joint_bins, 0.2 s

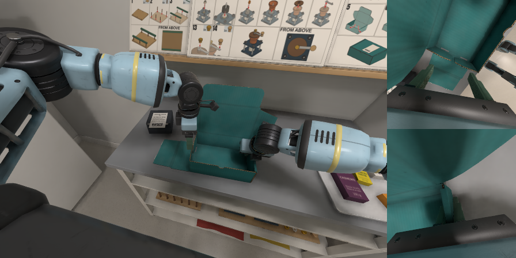R joints 111 29 -110 96 61 -62 76, 577 -128 23, 42 2 -91, 4 -100 0, 9. L joints 131 24 -117 94 105 -71 -13, 520 120 126, 4 1 -100, -97 -25 -4, 83. Torso joints 447. Base. Head 14 44. Camera 170 19 515, 70 17 -69, 24 -97 0

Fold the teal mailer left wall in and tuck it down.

127 131 128 125 129 132 122 18 131 134 120 132 131 133 164 196 129 128 128 128 128 128
